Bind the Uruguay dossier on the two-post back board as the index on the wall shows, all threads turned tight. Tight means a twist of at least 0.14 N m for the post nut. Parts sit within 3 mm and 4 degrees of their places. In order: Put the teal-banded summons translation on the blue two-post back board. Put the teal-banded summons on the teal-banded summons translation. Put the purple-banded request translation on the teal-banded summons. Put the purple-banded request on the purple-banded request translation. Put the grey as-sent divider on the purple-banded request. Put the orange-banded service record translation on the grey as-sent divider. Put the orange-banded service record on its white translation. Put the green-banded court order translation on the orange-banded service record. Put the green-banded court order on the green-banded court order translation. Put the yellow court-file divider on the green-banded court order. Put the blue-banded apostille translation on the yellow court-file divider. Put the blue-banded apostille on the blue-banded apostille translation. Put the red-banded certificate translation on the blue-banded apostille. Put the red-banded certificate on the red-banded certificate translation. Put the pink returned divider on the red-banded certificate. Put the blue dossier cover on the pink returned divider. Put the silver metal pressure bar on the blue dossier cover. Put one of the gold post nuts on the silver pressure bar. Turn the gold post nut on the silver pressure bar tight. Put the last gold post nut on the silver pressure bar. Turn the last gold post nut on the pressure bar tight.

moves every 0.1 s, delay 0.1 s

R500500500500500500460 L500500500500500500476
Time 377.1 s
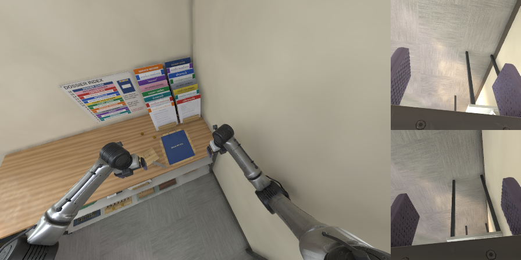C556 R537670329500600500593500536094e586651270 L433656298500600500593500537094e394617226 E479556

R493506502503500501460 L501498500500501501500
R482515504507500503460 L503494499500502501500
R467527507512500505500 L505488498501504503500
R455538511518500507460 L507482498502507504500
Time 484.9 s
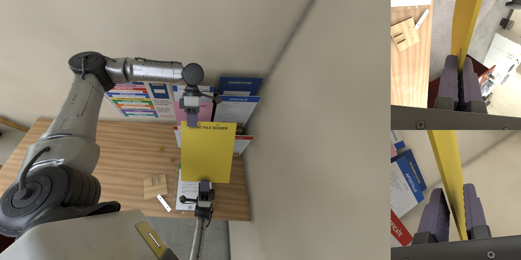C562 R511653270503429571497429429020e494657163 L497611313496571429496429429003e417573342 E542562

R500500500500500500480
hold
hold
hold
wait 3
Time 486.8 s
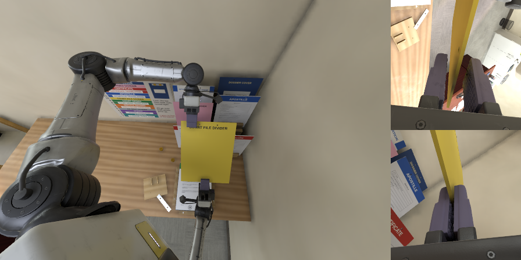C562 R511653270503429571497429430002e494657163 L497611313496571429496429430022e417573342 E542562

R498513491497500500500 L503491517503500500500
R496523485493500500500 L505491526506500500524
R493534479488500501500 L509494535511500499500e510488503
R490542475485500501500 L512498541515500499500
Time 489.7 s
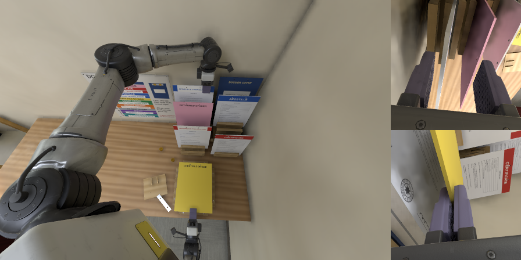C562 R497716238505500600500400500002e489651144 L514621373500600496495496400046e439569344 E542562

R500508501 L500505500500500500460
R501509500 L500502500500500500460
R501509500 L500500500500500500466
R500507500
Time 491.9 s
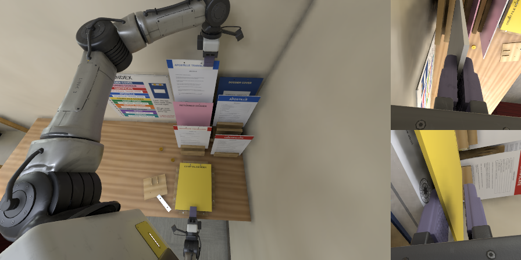C562 R497721240505509599500400509021e489651145 L514585373500600501495501400004e439552343 E542562

R500502485 L500453482508500500500
R500498485 L500459478507500500500
R501491488503500500500 L501469476504500500500
R504480500509500500500 L504488474498500500500
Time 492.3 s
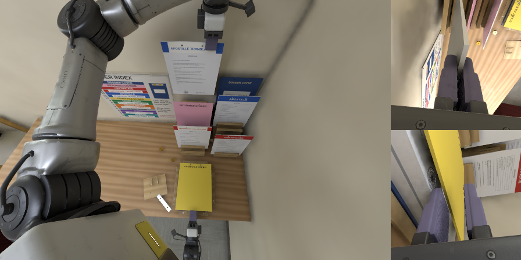C562 R497721234505510599500400510020e489650142 L514565365500599511495511401004e437542341 E542562

R507469511513500499500 L506508472492500500500
R509460520516500499500 L508524470487500501500
R509455524518500499500 L510533468483501501500e505516504
R510453526519500499500 L511536467482501501500e505517504
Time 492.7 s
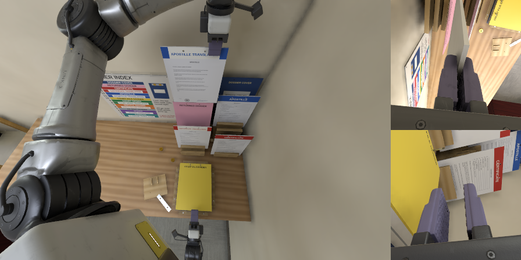C562 R500709238505493600499400493020e489650140 L516566353500600502496502400004e438543341 E542562

R510453526520500500500 L510536467482500502500
R511454525520500500500 L510536467482500502500
R510454525519500499500 L511536467481500501500
R510453525519500499500 L511536467481500501500
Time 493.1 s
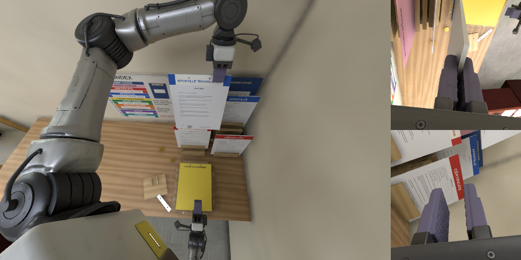C562 R503691248505468595499405468020e491652145 L520580341499598478495478402004e441551343 E542562

R510454524519500499500 L510536468482500501500
R510457522518500499500 L510535468482500501500
R509460521517500499500 L510535468482500501500e510527501
R507470516513500499500 L510533469482501501500e511524500
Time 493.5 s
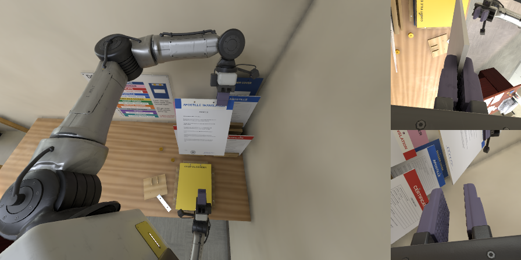C562 R508669259504440580497420440020e492655153 L525597325498587450496450413004e444563344 E542562

R505481510509500500500e503505512 L509529473484501501500e510525498
R502491504e502501506 L506523479488500501500e508522498
L505514487492500501500
R500501500 L502508494
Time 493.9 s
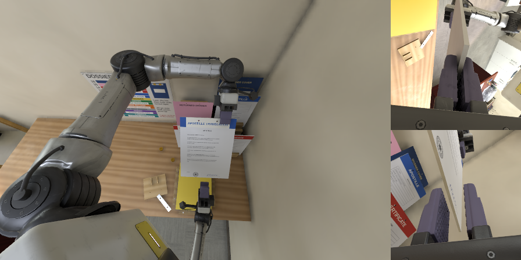C562 R511659264503429571497429429020e494656159 L528608314497574433496433426004e448573343 E542562

hold
hold
hold
R500497503
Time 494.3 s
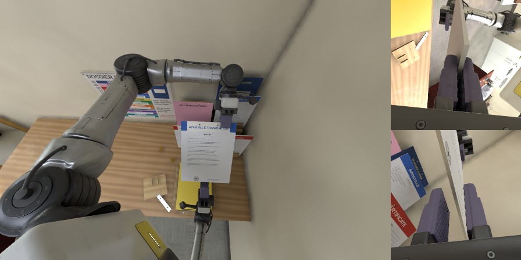C562 R511659264503429571497429429020e494656159 L529611311496571430496430429004e449575343 E542562

R500494506
R501489511
R501487513
R500489512
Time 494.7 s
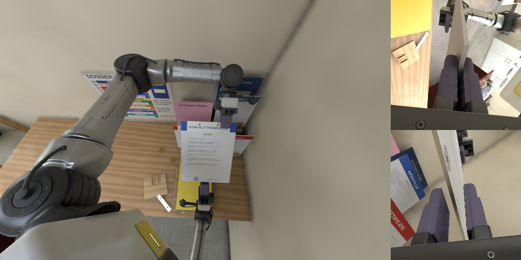C562 R511656267503429571497429429020e494656161 L529611312496571430496430429004e449575343 E542562

R500492508
R500496504
R500499501
hold
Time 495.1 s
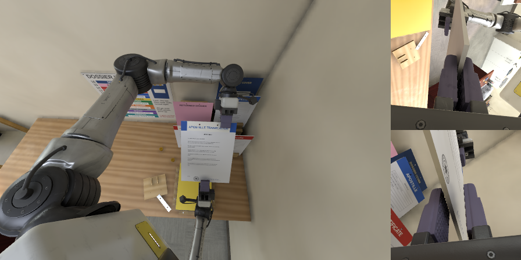C562 R511653270503429571497429429020e493657163 L529611312496571430496430429004e449575343 E542562

R500500500500500500480
hold
hold
hold
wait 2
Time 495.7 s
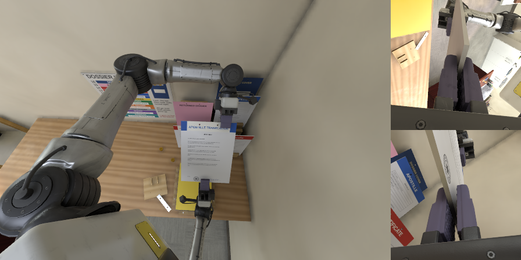C562 R511653270503429571497429429007e493657163 L529611311496571430496430429004e449575343 E542562

L500500500500500500518
hold
hold
hold
hold
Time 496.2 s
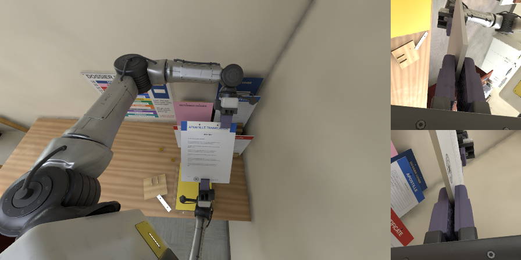C562 R511653270503430571497429430004e493657163 L529611311496571429497429429012e449575343 E542562

hold
L500499501
R500501498 L500497503
R499505496500500500500 L501494508
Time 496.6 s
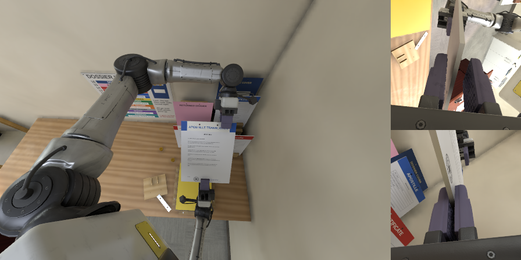C562 R511653270503430571497429430004e493656163 L529611312496571429497429429022e449575343 E542562

R498513490497500500500 L502492516503500500500
R496522485494500500500 L504493524506500500503
R493534479489500500500 L506498532510500499500
R490542476485500501500 L508502539514500499500
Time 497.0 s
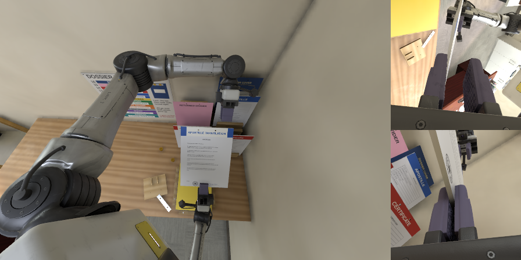C562 R509661265503435576497424435004e493656159 L530608320497575434497434425022e450573343 E542562

R489546473483500501500 L510506542516500499500e511488498
R489548473482500501500 L510508543518500499500e513487499
R489548473482500500500 L511508545519500499500e514490498
R488548473483500500500 L510508545518500500500e516493497
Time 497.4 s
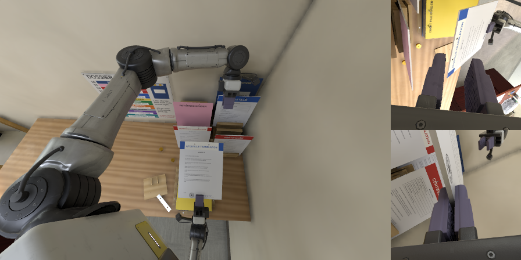C562 R505682254504458591498409458004e491653148 L534611338498589454495454411025e455569343 E542562

R489548472482500501500 L510507545518500499500e514490496
R489548472482500501500 L510508544518500499500
R489546472483500501500 L509509542518500499500
R490541475485500501500 L509511537516500499500
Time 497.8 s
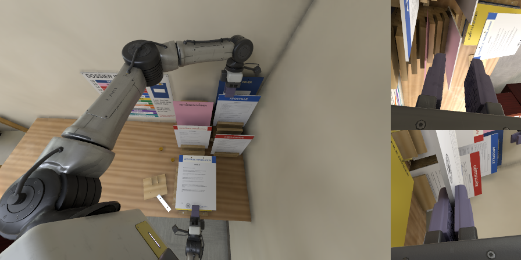C562 R499701241505484599499401484004e489650141 L539613357499597478495478403025e461564341 E542562

R493532482489500501500 L507516527512500499500
R495520488493500500500 L504519516507500500500
R497509494 L502518506504500500500
L501514501
